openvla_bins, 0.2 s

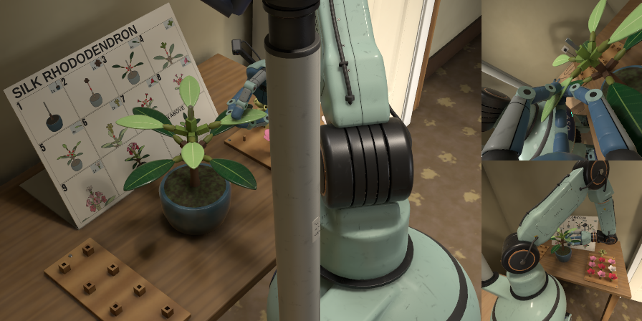R -6 -76 1261, -54 64 -55, -3 64 77, 0, tips 0 -9 145, 2 6 143, -7 3 146. Base. Camera 1016, 0 -75 -66

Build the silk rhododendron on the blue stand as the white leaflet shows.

126 129 129 128 127 129 28 128 128 128 128 128 128 128 128 128 128 128 128
